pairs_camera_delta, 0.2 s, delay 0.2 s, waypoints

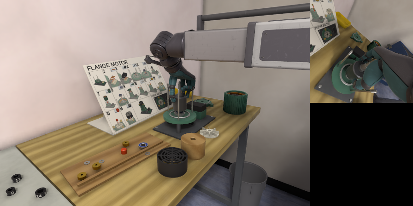R 98 -24 781, 3 95 32, 69 -25 68, 61, tips 15 10 122, 24 85 123, 7 85 123, -9 31 77, -18 33 69. Base. Camera 1194, -4 -94 -33

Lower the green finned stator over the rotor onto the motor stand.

position x=+0 y=-4 z=-1 rotation rx=+0.4 ry=+0.0 rz=-0.5 grip=-1 thumb thumb_x=+0 thumb_y=+0 thumb_z=+0 index index_x=+0 index_y=+0 index_z=+0 middle middle_x=+0 middle_y=+0 middle_z=+0 ring ring_x=+0 ring_y=+0 ring_z=+0 little little_x=+1 little_y=+0 little_z=+2 | base forward=+1 left=+0 turn_left=+0.0
